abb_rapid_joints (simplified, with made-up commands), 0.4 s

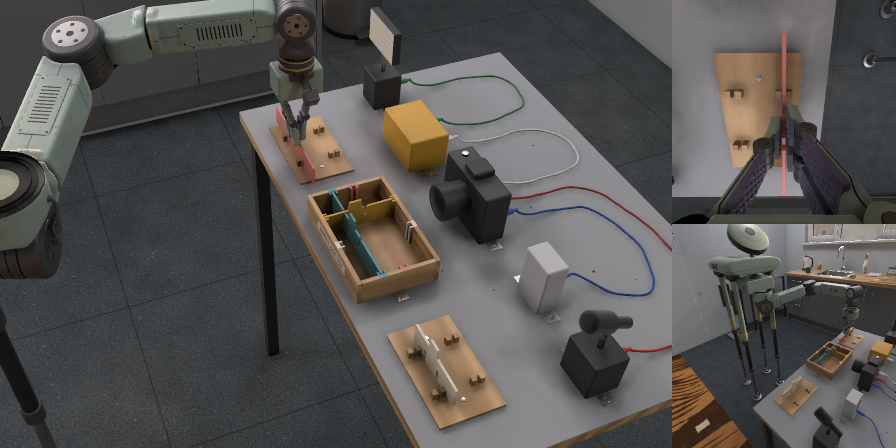R joints -77 101 86 85 79 95 73, 698 314 67, -1 0 -100, -99 -14 1, 4. Torso joints 583. Camera 453 -882 1029, 19 69 -70, 97 -25 2
MoveAbsJ [-76.9,101.4,86.0,84.9,78.7,95.2,73.2], v10, fine, tool0;
g_MoveTo 3.5;
Set_torso [583.5];

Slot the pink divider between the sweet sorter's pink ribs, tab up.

MoveAbsJ [-76.9,102.0,85.5,84.6,78.3,95.8,73.4], v20, fine, tool0;
g_MoveTo 0.0;
